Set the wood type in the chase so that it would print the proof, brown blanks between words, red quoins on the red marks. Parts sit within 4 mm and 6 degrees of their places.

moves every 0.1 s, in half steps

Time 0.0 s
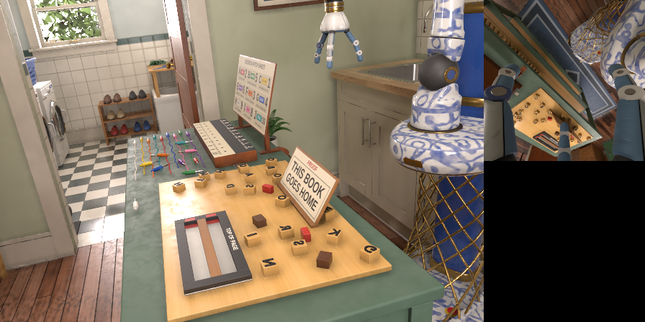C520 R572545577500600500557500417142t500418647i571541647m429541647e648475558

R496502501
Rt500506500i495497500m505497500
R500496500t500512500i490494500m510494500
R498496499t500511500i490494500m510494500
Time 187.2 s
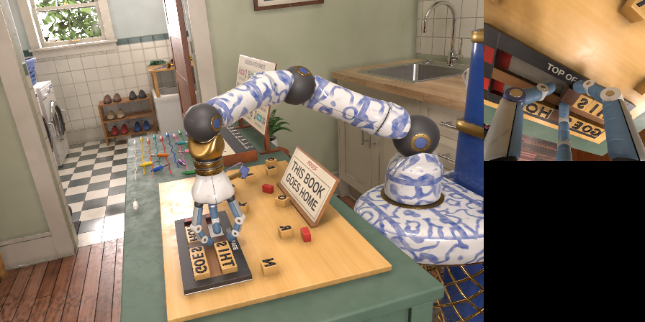C520 R475612433499600499521500402036t500474646i523512646m477513646e523549493

Ri503503501
hold
hold
R492490496
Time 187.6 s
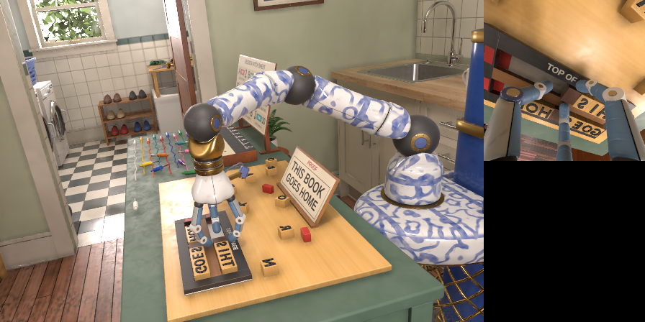C520 R475611433500600499521500402042t500471646i525515647m475514647e523549493

R494480500
R500472512
R506468530t500498500i501500500m498501500e534452554
R516476562500498498500e544446582
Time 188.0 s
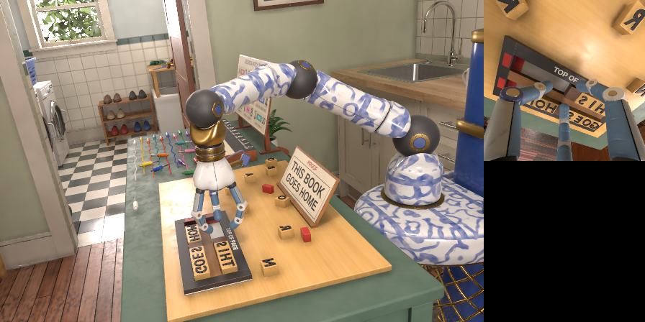C520 R477605437499600499521500402044t500470646i526515647m474515647e525546496

R526490592502498498500m499501500e560440606
R534496612502498500500e576438618
R538500618502498500500e588442620
R540502624502498498500e596448614
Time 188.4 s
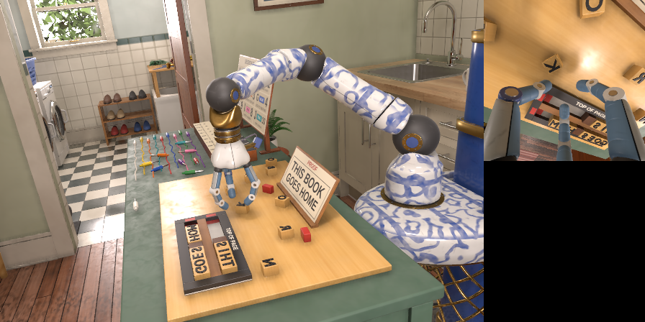C520 R486604462499600501523501403045t500469646i526515647m473515647e535539516

R540502624502498498500e604454604
R540502624504498498500e610462598
R540502624
R538502626502498498500
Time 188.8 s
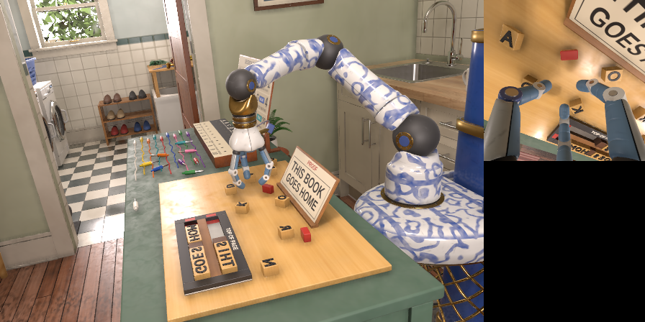C520 R496604489499600502524502403045t500469646i526515647m473516647e551535535

R540502626502498498500
R540502624504498498500e626492570
R538502620e622500562
R534504610502498498500e616502552
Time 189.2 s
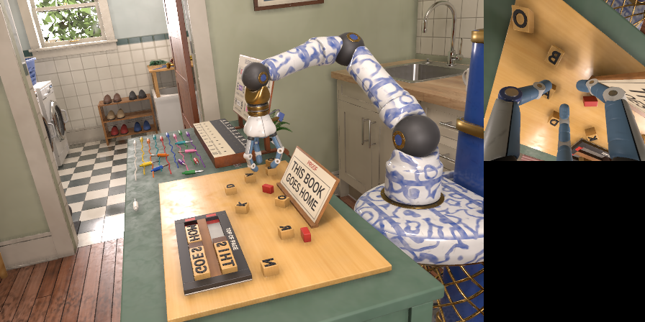C520 R505604516499600503525504403045t500469646i526515647m473516647e570536548

R528508594e604502540
R516510562502500500500e584500526
R506510530502500500500e564498516
R500508510
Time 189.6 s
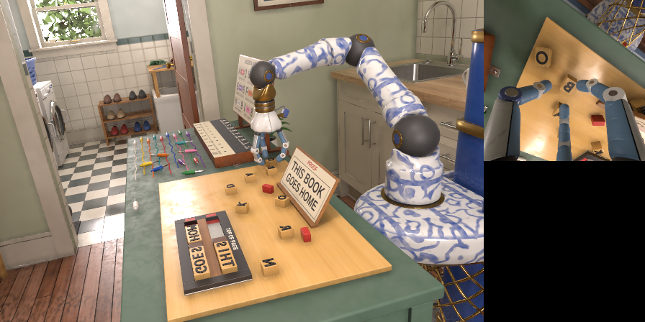C520 R509606528499600504526505404045t500469646i526515647m473516647e579538554

hold
hold
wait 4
R496504502
hold
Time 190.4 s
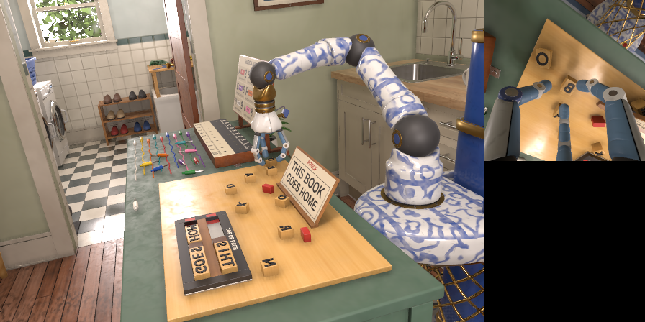C520 R509606528499600505526505404045t500469646i526515647m473516647e579538554

hold
hold
R496510506
R496518510
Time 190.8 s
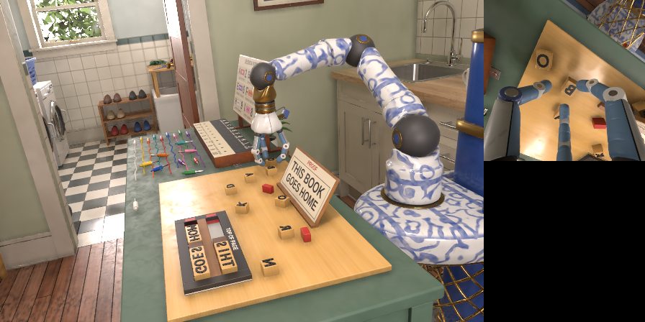C520 R510607529499600505526505404045t500469646i526515647m473516647e579538554

R496528508
R496532504t500502500i497498500m503498500
R496524502t500508500i492496500m508496500
R496516500t500511500i489494500m511494500
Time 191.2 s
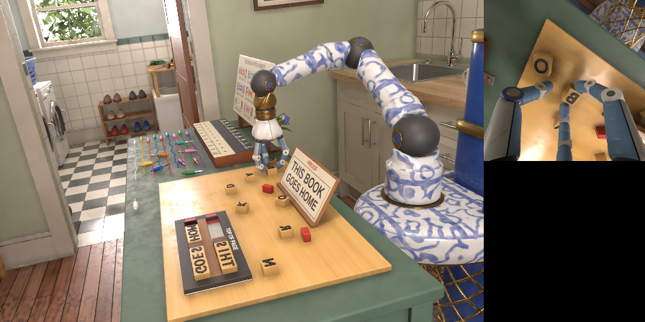C520 R510612530499600505526505404036t500473646i522513647m477513647e579540555

Rt500511501i495497500m506496500
Rt500499500i497499499m502499499
Rt500499498i493497496m506497496
Rt500499498i492497496m507497496
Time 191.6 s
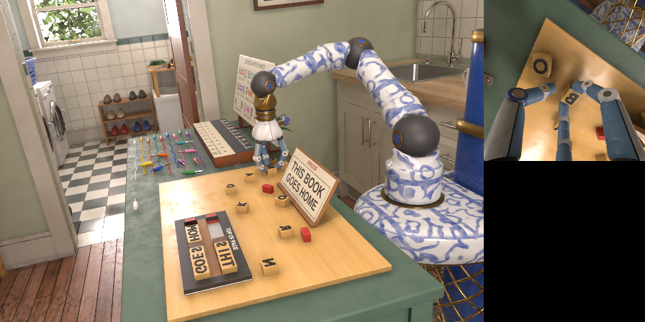C520 R510612529499600505526505404030t500477646i521510647m479510647e579540555

hold
hold
hold
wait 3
R496492500
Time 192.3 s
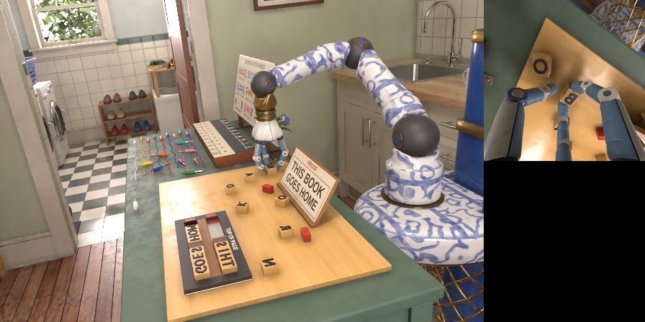C520 R510612529499600505526505404029t500478645i520509646m479509646e579540555

R496478498
R492466486
R482462468500502502500
R468468434498502504500e510476482
